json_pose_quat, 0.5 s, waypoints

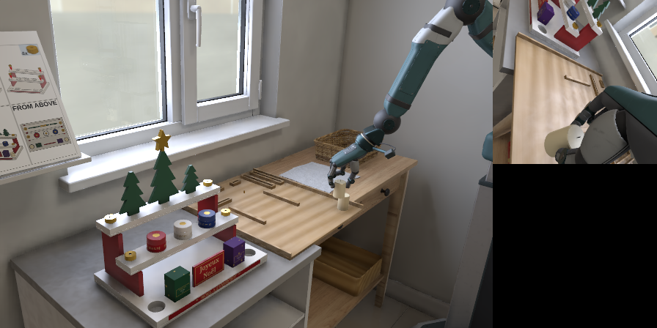R 366 -415 923, -11 -11 -99, 74 -67 -1, 17, tips 15 25 124, 15 70 125, 7 44 63. Base. Camera 1467 220 1439, -68 -64 -35, -70 72 3
{"arm": {"position": [0.366, -0.415, 0.923], "rotation": [0.025, 0.912, 0.403, -0.074], "gripper": 0.017, "thumb": [0.015, 0.025, 0.124], "index": [0.015, 0.070, 0.125], "middle": [0.007, 0.044, 0.063]}, "base": [0.000, 0.000, 0.000]}

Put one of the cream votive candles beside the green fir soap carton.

{"arm": {"position": [0.362, -0.403, 0.951], "rotation": [0.018, 0.911, 0.405, -0.074], "gripper": 0.002, "thumb": [0.016, 0.037, 0.121], "index": [0.017, 0.058, 0.122]}}
